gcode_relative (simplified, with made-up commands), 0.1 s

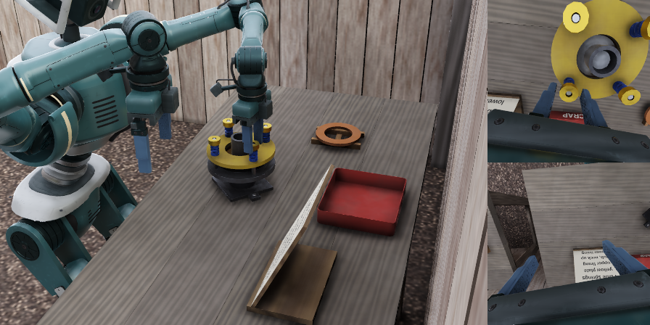R 376 -299 349, -1 -1 -100, -16 99 -1, 110. L 421 93 158, 1 0 -100, 14 99 0, 41. Base. Camera 861 -1167 898, -30 81 -51, 94 33 -3

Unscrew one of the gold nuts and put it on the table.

T2 G91 G1 X0.3 Y0.1 Z-0.7 A0.6 B0.0 C-12.3 S41.1
